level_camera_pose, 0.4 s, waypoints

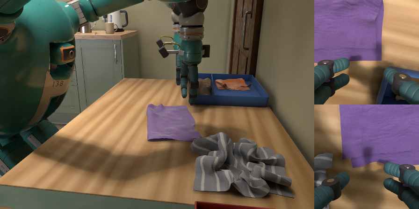R 87 208 681, 1 100 0, -4 0 100, 43, tips 0 -31 146, 12 30 147, -12 30 147. L 80 206 877, 0 100 0, 2 0 100, 43, tips 0 31 146, 12 -30 146, -12 -30 147. Base. Camera 318, 0 32 95, 100 1 0
R522552420501600500496500600043t500500500i500500500m500500500 L520552469500600500502500600043t500500500i500500500m500500500 B500500500

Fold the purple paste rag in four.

R525567421500600506492494599042t500502500i500499500m500498500 L523567468500600495502505600042t500498500i500501500m500501500
